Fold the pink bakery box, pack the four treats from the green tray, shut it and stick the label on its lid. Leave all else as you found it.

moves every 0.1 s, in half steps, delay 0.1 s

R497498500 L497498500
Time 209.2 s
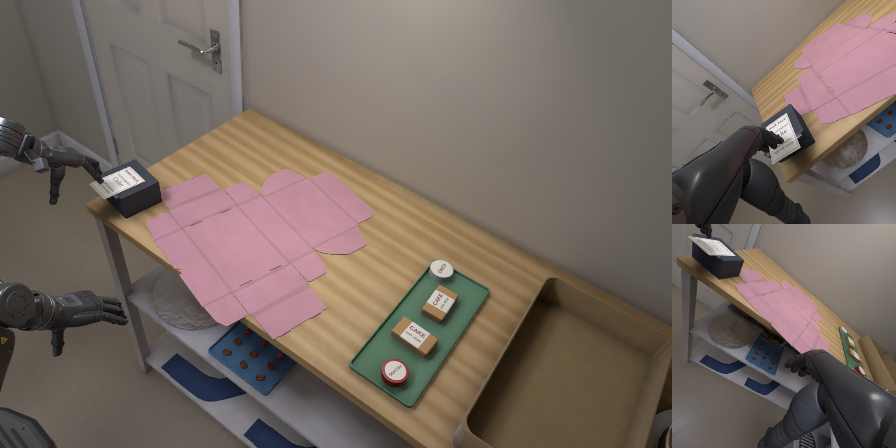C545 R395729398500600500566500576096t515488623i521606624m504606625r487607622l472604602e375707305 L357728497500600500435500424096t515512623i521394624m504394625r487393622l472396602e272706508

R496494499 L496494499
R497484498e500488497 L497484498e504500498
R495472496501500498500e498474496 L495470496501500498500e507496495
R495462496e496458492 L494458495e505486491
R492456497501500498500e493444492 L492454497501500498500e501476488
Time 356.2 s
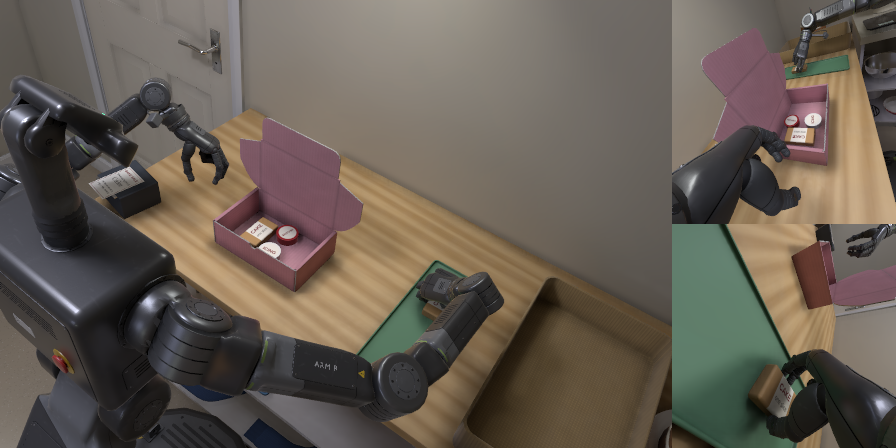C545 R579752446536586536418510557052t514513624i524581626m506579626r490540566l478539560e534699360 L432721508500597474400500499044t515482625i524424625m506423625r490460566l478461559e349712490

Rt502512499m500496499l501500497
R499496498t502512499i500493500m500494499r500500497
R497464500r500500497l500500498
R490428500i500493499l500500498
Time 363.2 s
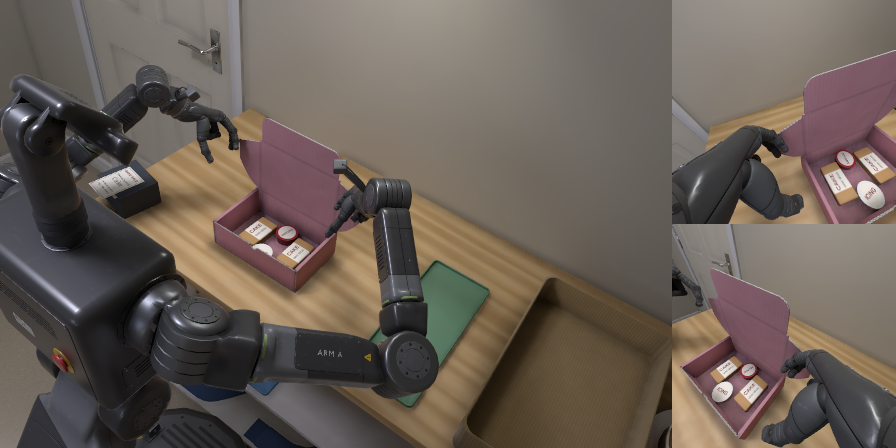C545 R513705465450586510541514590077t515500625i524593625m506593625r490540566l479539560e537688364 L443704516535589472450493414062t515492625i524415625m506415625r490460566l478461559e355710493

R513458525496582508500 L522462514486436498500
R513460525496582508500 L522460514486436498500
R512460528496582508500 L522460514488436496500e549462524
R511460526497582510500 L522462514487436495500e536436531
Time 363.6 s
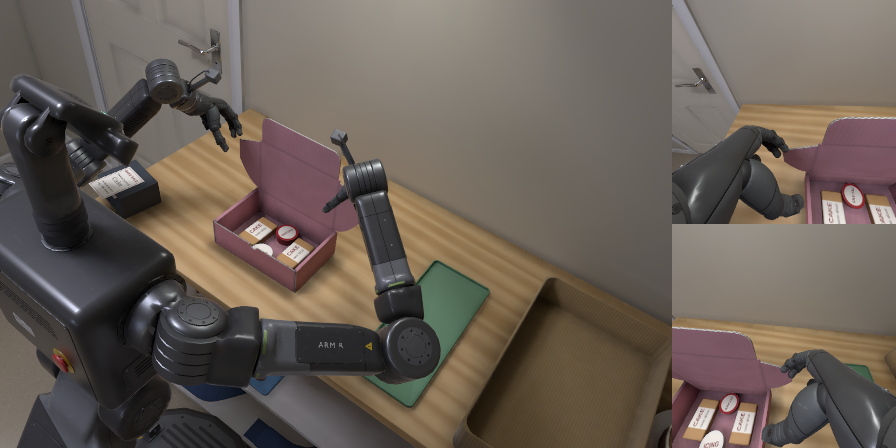C545 R517697471458584533581519555077t515500625i524593625m506593625r490540566l479539560e537685371 L449697520548586481490484402062t515492625i524415625m506415625r490460566l478461559e366705497

R510458527497580510500 L522462514486436498500e529422534
R510458527494580509500 L522462514486436498500e535416529
R509462526496574508500 L520464511488442496500e538424522
R506476515498548504500 L512476506493462497500e525452511
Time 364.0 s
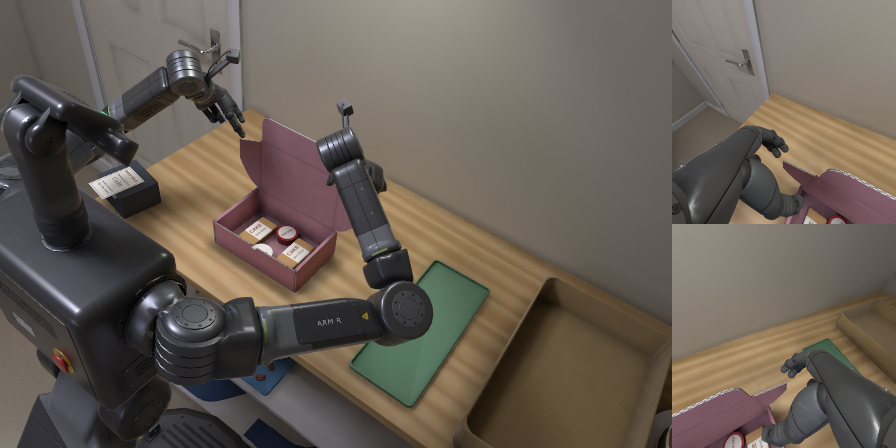C545 R520689477475583549597525506077t515500625i524593625m506593625r490540566l479539560e533679387 L454690523554584496531476408062t515492625i524415625m506415625r490460566l478461559e372690502

R501490504 Le511480505
R499496498500504500500
hold
hold
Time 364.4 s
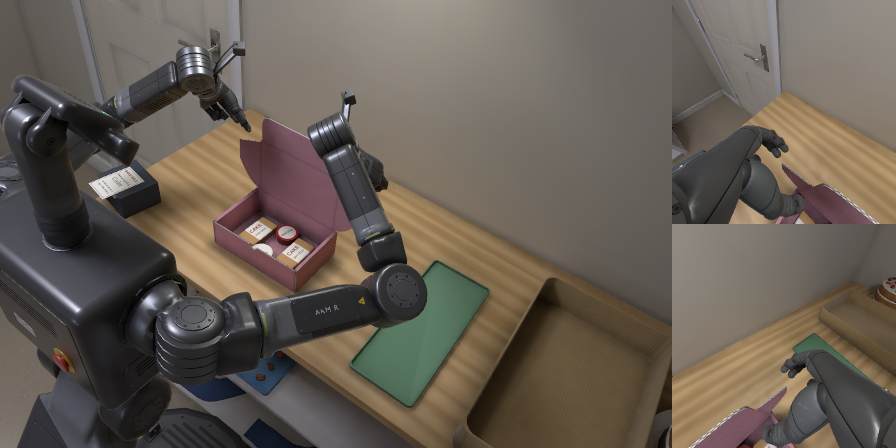C545 R520688478479584551596526496077t515500625i524593625m506593625r490540566l479539560e532678390 L454688524555584499537474411062t515492625i524415625m506415625r490460566l478461559e373687503

hold
R499500498
hold
R499500496 L499498498
hold
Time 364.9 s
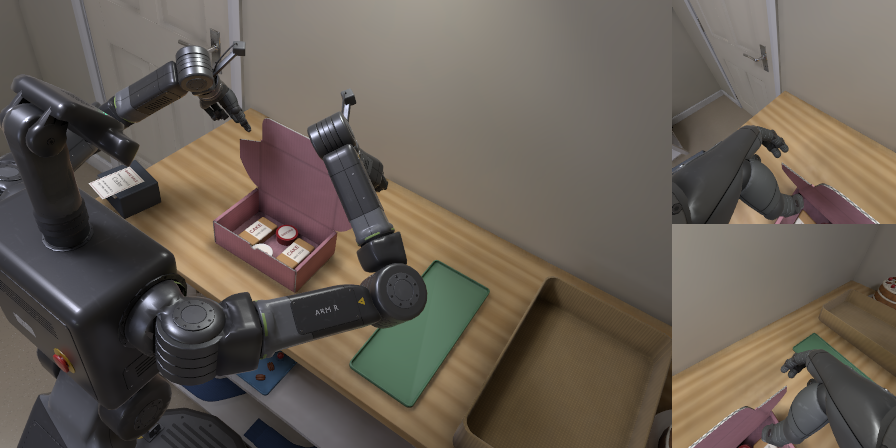C545 R520689478479584551596526497077t515500625i524593625m506593625r490540566l479539560e532678390 L454689524555584499537474411062t515492625i524415625m506415625r490460566l478461559e373687503

hold
hold
R494514509t500502500i500497500m500496500 L510514497e498496501
R491530519t500504500i500495500m500495500 L520530498e496494501
R487542524m500495500 L528540498e498492501
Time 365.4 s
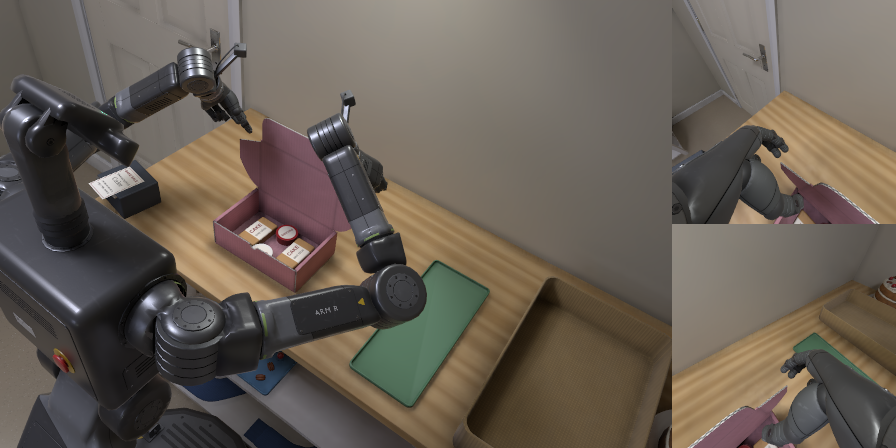C545 R519692480479584551596526497073t515502625i524590625m506590625r490540566l479539560e532679391 L456692524554584499537474411062t515492625i524415625m506415625r490460566l478461559e373687503

R489540523t500504500i500495500m500496500 L528540498e498494501
R488542521t500504500 L527540496e504502499
R488538521497504500500 L524538495498496501500
R490526514488524501500t500506500i500497500m500496500r500500499l500500499e479494542 L517526493493476510500e540492498
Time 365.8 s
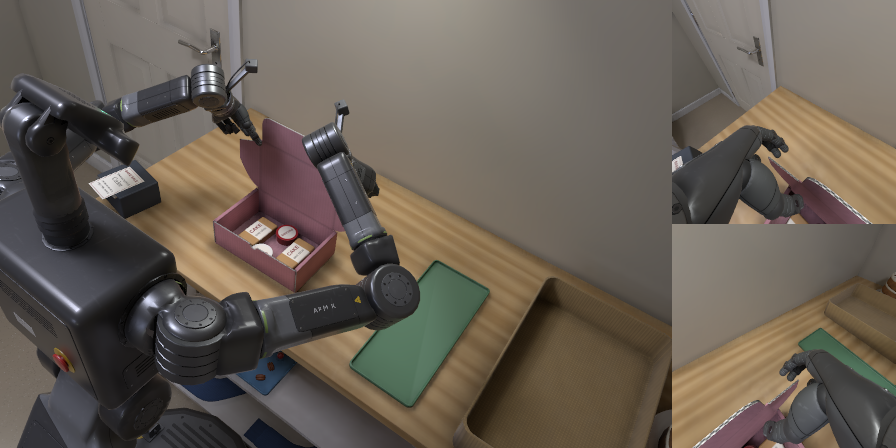C545 R518700484480584550596526496064t515507625i524586625m506586625r490540566l479539560e530683393 L462700523554584499538474411062t515492625i524415625m506415625r490460566l478461559e374687503

R492512506478544503500t500501500i500499500m500499500r500501500l500500499e473462559 L509512491488456518500e562458500
R490502497479548505500t500504500i500497500m500498500e475448555 L501502492488452518500e556444502
R491502491482544506500t500499500i500501500m500502500l500500501e480454541 L497502490490456514500e543454499
R490504490487538506500l500500501e484466529 L494504487490462510500e529458499
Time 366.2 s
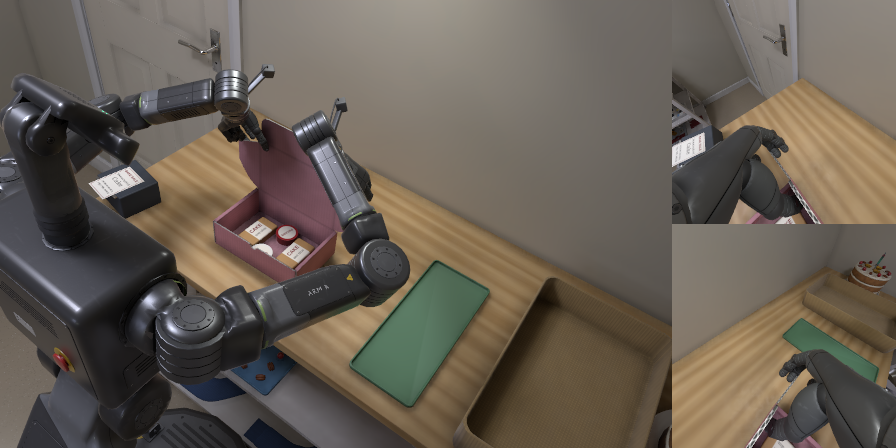C545 R517702485490589544590527465059t515510625i524584625m507584625r490541566l479539559e526676403 L462702522544589506564473428063t514492624i524415625m506415625r490460566l478461559e384679503

R490502490490536507500t500498500e484470526 L495504486489464508500e526448499
R487504492491534509500e483476524 L497504485489466505500e519448499
R485504493493532510500t502498500r500499500e483478522 L500504483490468503500e525458497
R482504496495532511500e485474520 L502504482488468501500t504499500e525468494
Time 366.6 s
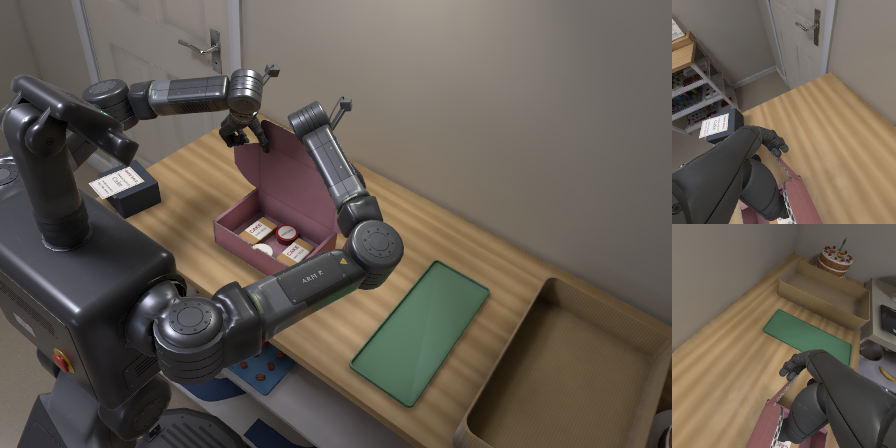C545 R515703483495592540578528444062t513509624i524585625m507587625r490541566l479539560e523670407 L462703520539592510579472446063t513492624i524415625m507414625r490460566l478461559e388670502

R482504496496532512500e487472516 L503504483487468499500t504500500e518472494
R480498499502526523500t503498500m498499500e495470503 L507498483479474491500e509472499
R481492504510516535500t504498500e508472487 L512492482472484478500t504502500e488472504
R485482506520502545500e527470461 L512484486465498464500t504503500m498502500e453470509
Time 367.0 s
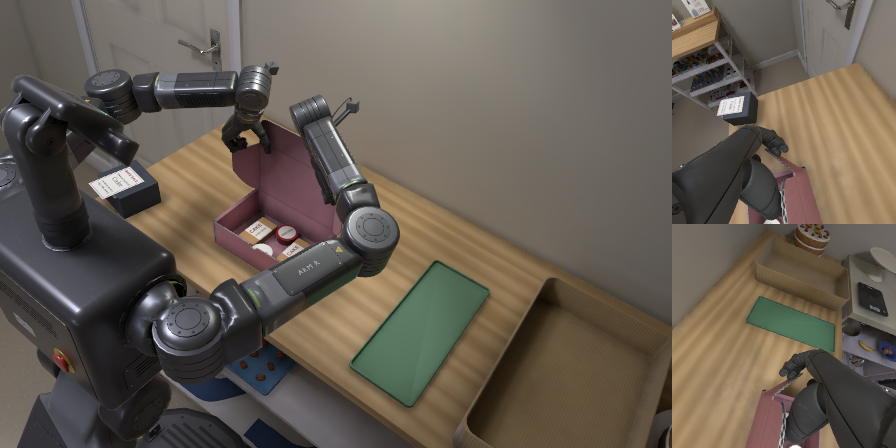C545 R511703483489590542562539432064t515508624i524585625m506589625r490540566l479539560e522665408 L463703517542590505585462465062t514490624i524415625m507412625r490460566l478461559e389664502

R488478504526492550500m499496501e536484450 L511478487462508456500t504503500m498504500e437482511
R490476500532486548500t500503500i500498500m500497500l500500499e540508439 L505476489464514452500t501502500m499506500e430506513
R490474497535484546500t499509500i499496500m500494500r500501498l500500498e540528435 L502474489470516450500t499500500
R494478492540488543500t499511500i499495500m500493499r500500497l501500497 L494478492477512447500t498499500m500508500
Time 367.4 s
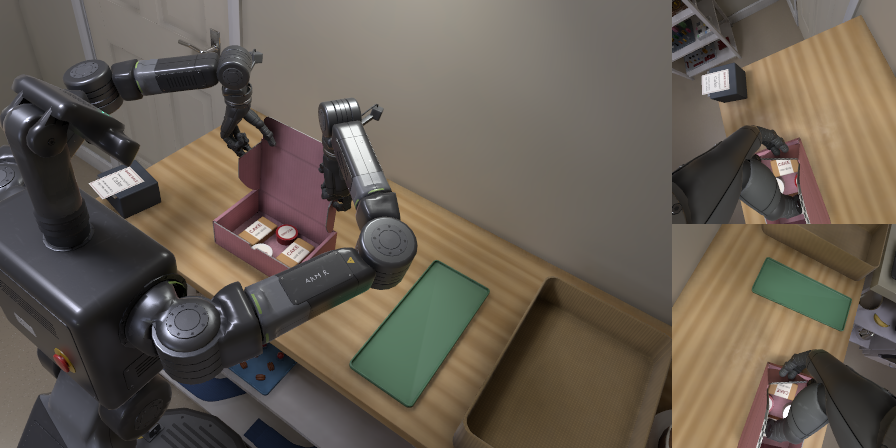C545 R508699485459572556550569447062t516510624i524583625m506591626r490540566l479539559e529664397 L465699514567572481567431472065t517493624i524415625m506411626r490460566l478461559e375664504

R501486487543494543500t499498500i500502500m500494500r499500500l500500501 L489484495477506443500t498499500m500508500
R508492484544502552500t499494500m500494500 L482492503466498438500m500508499
R517498483545504564500i500504500m500495500r500500502l500500502 L477500509455496436500
R522504482544506572500i500501500 L475504513449494435500
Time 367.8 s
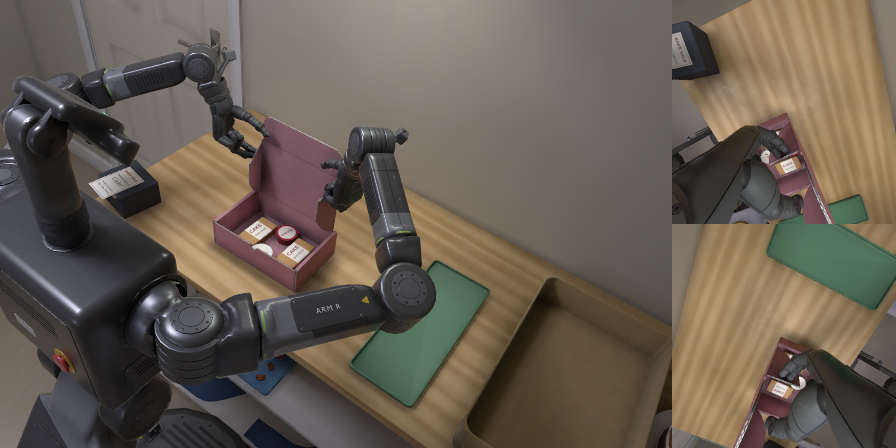C545 R509696483440535572522594472062t515509625i524585625m507587626r490540566l478539560e536677380 L463696514588535469534406490062t515492624i524415625m506416625r490460566l478461559e357676504

R523504484539508573500m500495499 L479504515448492437500e425574474
R524506488524518571500 L483506517442482450500e447560477
R521504495505524570500 L487504516438476471500
R514504502481520556500m500500501 L498502514440482498500m500497501
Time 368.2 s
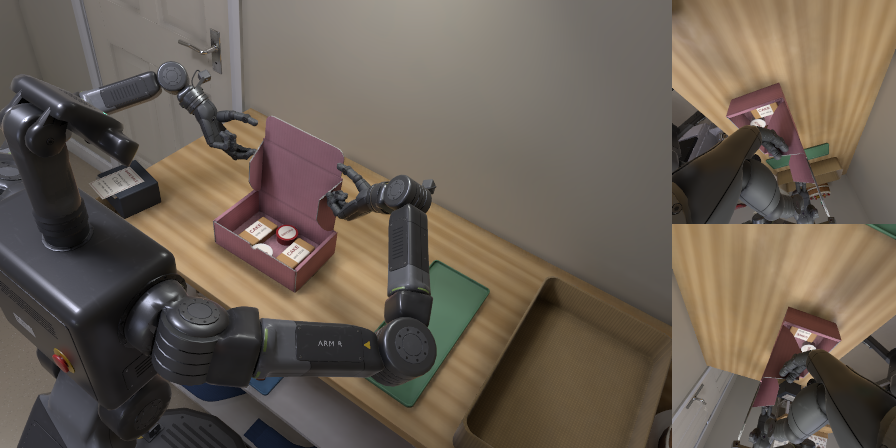C545 R513695481442493581473596490061t515508625i524586625m506583625r490540566l479539560e536691368 L460695518596493475501404529061t515492624i524413625m506419625r490460566l478461559e346688500

R510500510463508541500m500502501 L506500513450492519500m500496501
R506498515455500530500m500503501 L513498511455500530500i499501500
R506498518453494524500m500502500 L514498510461506535500i499502500m500498500
R498496521456474504500i500499500 L519496506480526541500
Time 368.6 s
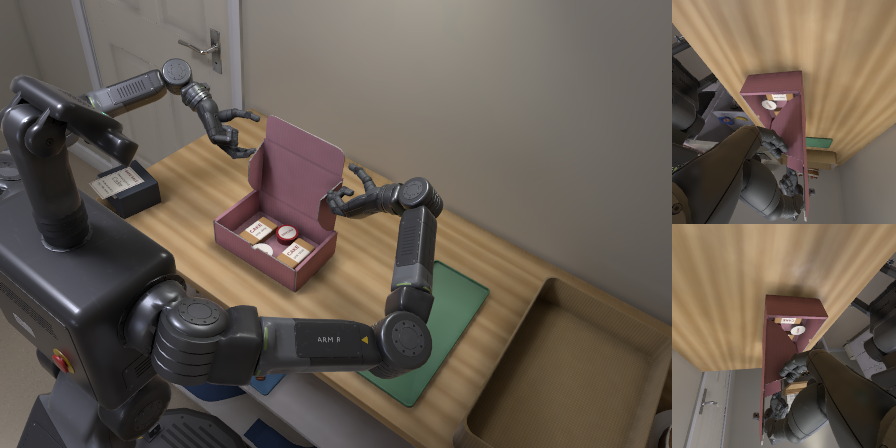C545 R516696483446501584451581467062t515508625i524586625m506585626r490540566l479539560e535688377 L461696521598501479514419557062t515492624i524414625m506415626r490460566l478461559e354686502

R492494523458452483500 L524492500502546545500
R484490519473444465500 L526488491522556538500
R481488511489450456500m500501500 L520488486536552526500
R482490503500466466500 L508490484531536512500
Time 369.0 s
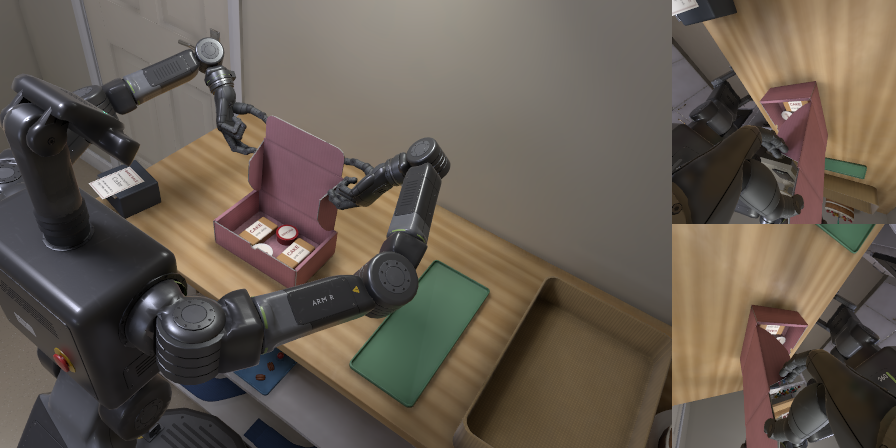C545 R514696487426526561479578441062t516508625i524585625m506585625r490540566l479539560e528676399 L465696520583527451548422540062t516492624i523415625m506415625r490460566l478461559e378675504

hold
R495498496500496493500i500499500 Lt499500500i501501500
L500498497m501499500
Rt498501500 Lt498500500
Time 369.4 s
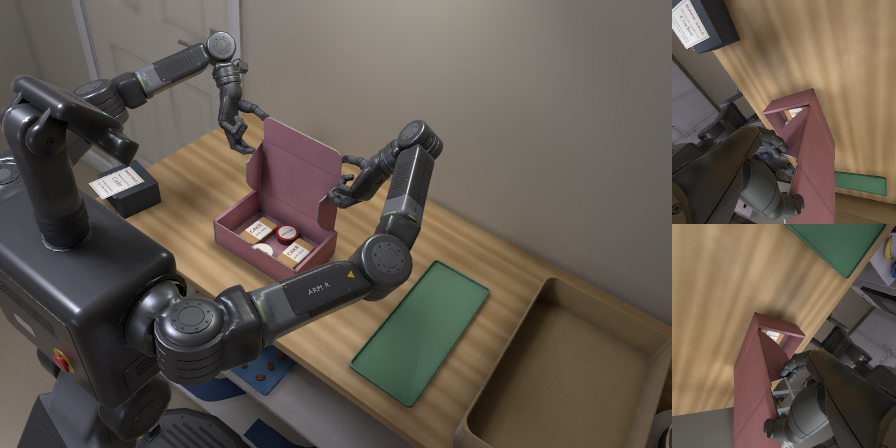C545 R512695486424532556489579440063t516508625i524586625m506585625r490540566l479539560e527673401 L465695519579532448552421531063t516492624i524414625m506415625r490460566l478461559e380673504

R496498498502500496500 L502498496506498501500
R490498497506506488500e514498478 L500498490514494500500i500502500
R484498494515510480500e526500454 L500498483525490494500
R476500487525512473500i500498500 L497500475535488487500
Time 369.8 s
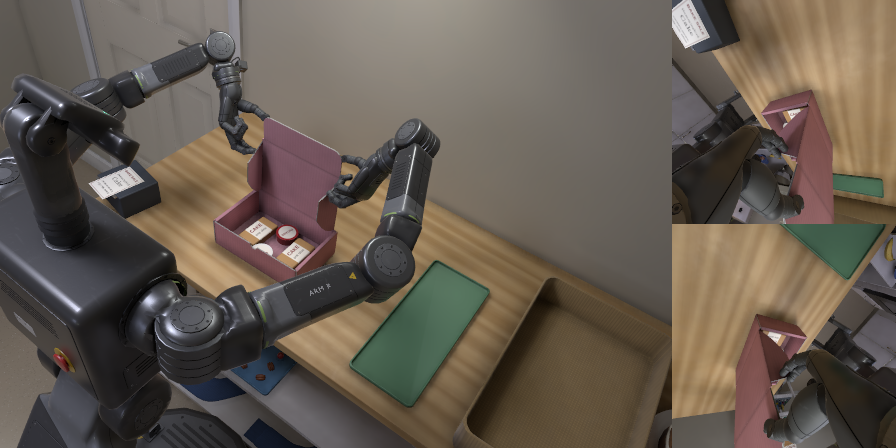C545 R511695486428535560493582443062t516508625i524586625m506585625r490540566l479539560e529673397 L465695518581535453551418527063t516492624i524414625m506416625r490460566l478461559e375673504

R473504483531512468500m501502500 L495504469543488481500e419504504
R472508481541514464500t497501499 L492508469550486477500i501503500e407510497
R474516481547512462500m502504500 L489516471554488472500t498499500m501496500e407514493
R480522482549508462500m502505501 L488524476553492467500m501495501
